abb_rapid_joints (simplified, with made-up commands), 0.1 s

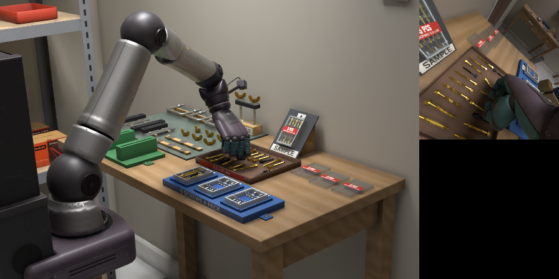R joints -8 39 15 80 -36 76 124, 575 79 23, 0 16 -99, -1 -99 -16, 1, tips 17 35 107, 18 59 108, 6 44 74, -10 40 66, -21 39 60. Torso joints 482. Base. Camera -537 -1192 653, 60 74 -32, 77 -64 -4
MoveAbsJ [-7.8,38.9,14.8,80.3,-36.2,76.1,124.1], v10, fine, tool0;
g_MoveTo 1.4;
Set_thumb [17.3,35.0,106.6];
Set_index [18.3,58.9,107.6];
Set_middle [6.4,43.8,74.1];
Set_ring [-9.7,39.9,65.7];
Set_little [-21.2,39.1,59.7];
Set_torso [482.1];
Set_base [0.0,0.0,0.0];

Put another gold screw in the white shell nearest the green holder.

MoveAbsJ [-5.9,38.3,13.3,81.2,-36.5,75.3,123.2], v150, fine, tool0;
g_MoveTo 1.5;
Set_thumb [17.4,34.8,106.6];
Set_index [18.0,58.7,107.5];
Set_middle [6.4,43.5,74.0];
Set_ring [-9.8,39.8,65.7];
Set_little [-21.0,38.8,59.2];
Set_base [-0.1,0.2,0.0];
